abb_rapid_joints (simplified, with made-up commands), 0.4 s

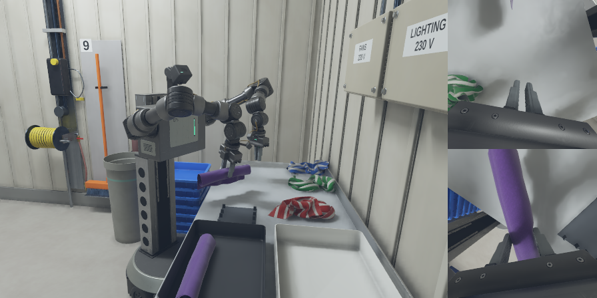R joints 115 12 -111 96 -68 37 102, 475 -79 127, -25 8 -96, 92 -28 -27, 44. L joints 123 27 -119 116 -66 20 69, 476 204 127, 0 0 -100, -96 29 0, 13. Torso joints 624. Base. Camera 1206 -1089 558, -58 78 -25, 80 60 1
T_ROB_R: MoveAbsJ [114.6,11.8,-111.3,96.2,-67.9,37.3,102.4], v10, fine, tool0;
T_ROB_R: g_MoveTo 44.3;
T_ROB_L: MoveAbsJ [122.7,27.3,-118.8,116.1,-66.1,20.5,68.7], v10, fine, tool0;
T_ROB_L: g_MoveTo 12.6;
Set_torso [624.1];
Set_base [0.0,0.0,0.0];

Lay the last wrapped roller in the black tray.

T_ROB_R: MoveAbsJ [114.7,11.8,-111.2,96.2,-67.9,37.4,102.3], v10, fine, tool0;
T_ROB_R: g_MoveTo 38.5;
T_ROB_L: MoveAbsJ [122.7,27.2,-118.7,116.1,-66.1,20.5,68.8], v10, fine, tool0;
Set_base [0.0,0.0,-0.4];
